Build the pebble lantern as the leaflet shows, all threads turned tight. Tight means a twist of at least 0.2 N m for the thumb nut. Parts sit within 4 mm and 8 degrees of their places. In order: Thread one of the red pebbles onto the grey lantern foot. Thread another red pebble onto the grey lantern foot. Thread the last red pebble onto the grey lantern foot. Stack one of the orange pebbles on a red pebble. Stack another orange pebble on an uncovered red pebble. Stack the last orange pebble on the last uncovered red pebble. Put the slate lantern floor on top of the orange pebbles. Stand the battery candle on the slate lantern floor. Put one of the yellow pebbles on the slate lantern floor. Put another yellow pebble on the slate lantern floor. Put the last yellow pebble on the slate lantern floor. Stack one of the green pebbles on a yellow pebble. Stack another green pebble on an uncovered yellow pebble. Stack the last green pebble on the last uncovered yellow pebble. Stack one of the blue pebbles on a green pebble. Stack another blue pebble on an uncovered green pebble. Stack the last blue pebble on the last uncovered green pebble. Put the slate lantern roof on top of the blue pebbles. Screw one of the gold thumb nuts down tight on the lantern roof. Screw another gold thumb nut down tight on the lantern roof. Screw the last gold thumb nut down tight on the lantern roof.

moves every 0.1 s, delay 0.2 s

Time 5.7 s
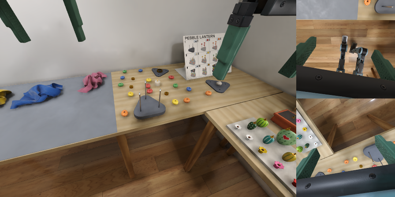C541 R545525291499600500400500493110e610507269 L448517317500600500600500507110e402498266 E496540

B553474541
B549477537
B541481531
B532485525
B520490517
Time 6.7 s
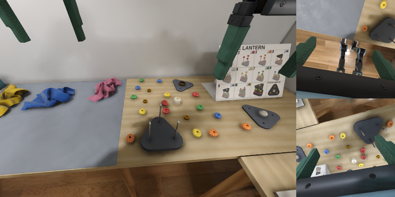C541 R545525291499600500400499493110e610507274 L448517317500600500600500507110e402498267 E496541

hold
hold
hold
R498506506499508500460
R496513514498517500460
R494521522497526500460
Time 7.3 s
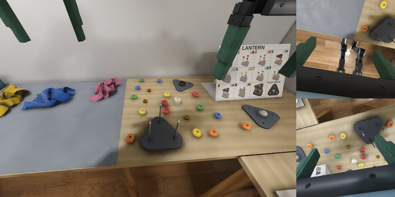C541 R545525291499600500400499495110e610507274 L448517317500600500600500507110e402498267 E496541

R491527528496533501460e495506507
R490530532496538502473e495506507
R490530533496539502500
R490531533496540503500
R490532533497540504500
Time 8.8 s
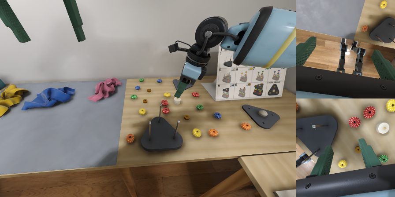C541 R529573342477596513548500588052e601523287 L448517317500600500600500507110e402498267 E496541

R491528532506538503500e477504511
R491527530505536503500e475506511
R493520523504527502500
R495513516504519501500
R497506508502510500500
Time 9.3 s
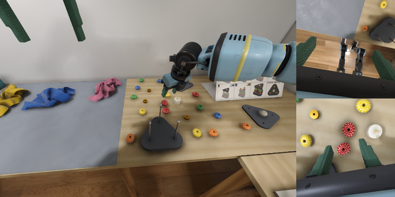C541 R524589360488594533594500534052e588526293 L448517317500600500600500507110e402498267 E496540

hold
hold
hold
R500512502500502500500
R500525505500504500500
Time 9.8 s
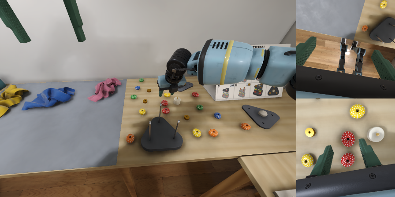C541 R523591363492593536597500522052e586527294 L448518317500600500600500507110e402498267 E496541

R501534507500504500500
R501536507501505500500
R501530504
R500520501
R500509500
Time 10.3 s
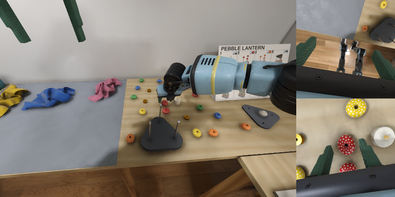C541 R524608366495593537599500515052e582536297 L448518317500600500600500507110e402498267 E496541

hold
hold
R500500500500500500460
R500500500500500500460
R500500500500500500460
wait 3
R500500500500500500460
R500500500500500500463
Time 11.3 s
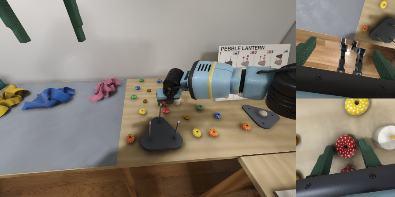C541 R524610366495593537599500515043e582537297 L448518317500600500600500507110e402498267 E496541

R500498500
R500489499
R500477497e503485498
R498464492500499500500e506477495
R497453487499497500500e509474493
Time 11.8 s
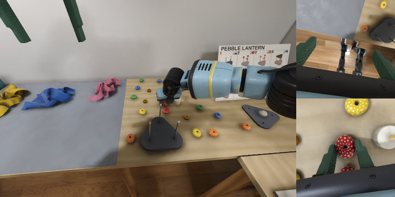C541 R524607365495593537599500515036e583534296 L448518317500600500600500507110e402498267 E496540

R496447483499497500500e509470491
R495448480500497500500
R494450475500495500500
R492454469499494500500
R491462462499493500500
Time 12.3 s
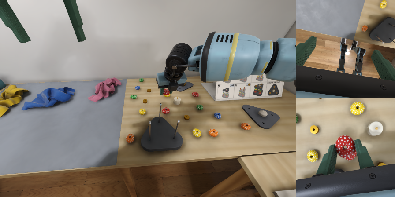C541 R522580356493593537598500520036e588518291 L448518317500600500600500507110e402498267 E496541

R489472454500491500500
R488484449500490501500e513484487
R487494446499490500500e510487489
R486502444499490500500e509500496
R487507446499490500500e507506500
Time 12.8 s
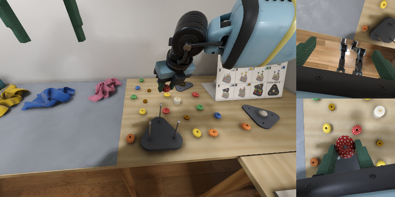C541 R516564332486592536593500536036e595508284 L448517317500600500600500507110e402498267 E496541

R488512449499490500500
R488514453499491500500
R490513463499493501500
R493510476500495501500
R497506488500497500500
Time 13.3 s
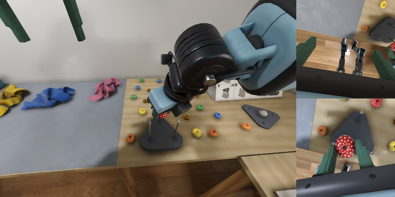C541 R509569304481593532585500552036e596510284 L448517317500600500600500507110e402498267 E496541

hold
hold
hold
R494500508
R488501515
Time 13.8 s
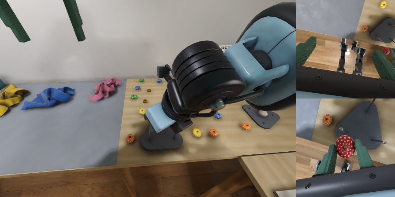C541 R508571299479593531583500555036e596510285 L448517317500600500600500507110e402498267 E496541

R488502516
R490502513
R494502508e493499502
R496503504
R498505502
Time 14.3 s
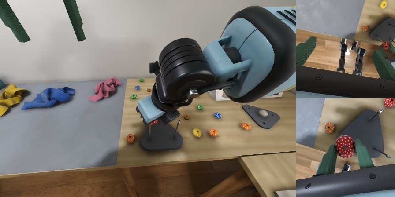C541 R503572306480593531583500555036e590511287 L448517317500600500600500507110e402498267 E496541

R500508501
R500510500
R500512499
R500518500
R500527500
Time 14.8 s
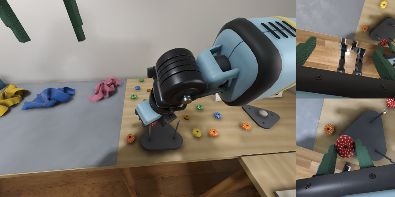C541 R502577307479593531584500555036e589513289 L448517317500600500600500507110e402498267 E496541

R500537500e495518508
R501543500e494519508
R501542500500499500500
R500537500
R500525500
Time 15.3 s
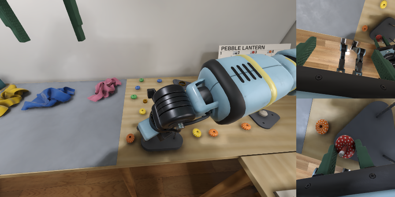C541 R502597307479593531583500555036e587523293 L448517317500600500600500507110e402498267 E496541

R500512500
R500503500
hold
hold
R500501500500500500513
hold
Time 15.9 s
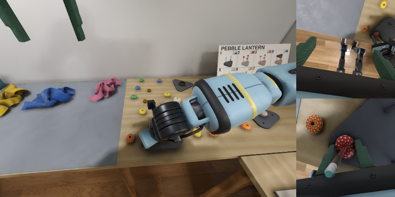C541 R502603307479593531583500556036e586528294 L448517317500600500600500507110e402498267 E496541

hold
hold
R500498500
R499489501
R498478504e501484496
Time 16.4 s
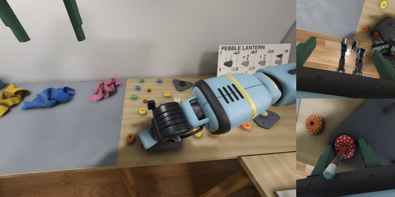C541 R502603307479593531583500556049e586528294 L448517317500600500600500507110e402498267 E496541

R494465513500499500500
R488455521500498500500
R485449529499496500500
R486447536499495500500
R496454545500493500500
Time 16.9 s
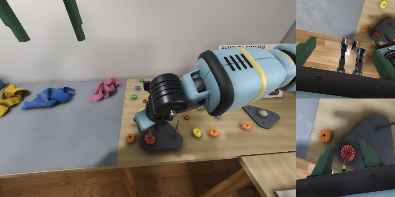C541 R498583316478593530581500558049e585518292 L448517317500600500600500507110e402498267 E496541

R508466551500490500500e500497499
R523489552500489500500
R535511548501488500500
R542532534501490500500
R543545520501492500500
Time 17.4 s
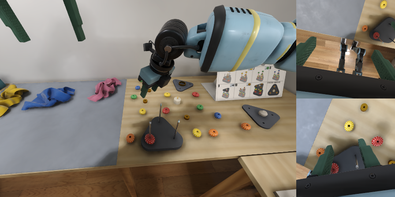C541 R505571342473593525569500572049e588521292 L448517317500600500600500507110e402498267 E496541

R538548509500494500500
R532544502500496500500
R524533500
R516523500500499499500
R507511500
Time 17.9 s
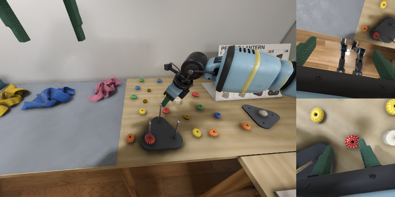C541 R524594347470593523562500579049e602535289 L448517317500600500600500507110e402498267 E496541

hold
hold
hold
R497507503500500500509e496501502
R495516506e491504505
R494522507500501500500
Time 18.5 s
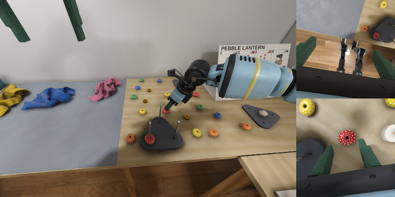C541 R526597348471593523561500579050e602537289 L448517317500600500600500507110e402498267 E496541

R495524506
R496520503
R499513501
R500507500
hold
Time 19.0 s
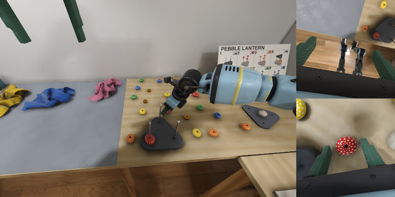C541 R524608350471593523562500578058e599541291 L448518317500600500600500507110e402498267 E496541

hold
hold
R500500500500501500460
R500500500500501500460
R500500500500500500460
R500500500500500500460
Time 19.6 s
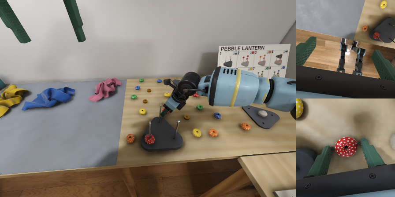C541 R523610351471593523563500578050e599542292 L448518317500600500600500507110e402498267 E496541

R500500500500500500490
R500500500500500500490
R500494500500498500490
R499483499500495500500
R497475497500485500500
R495472494500470500500
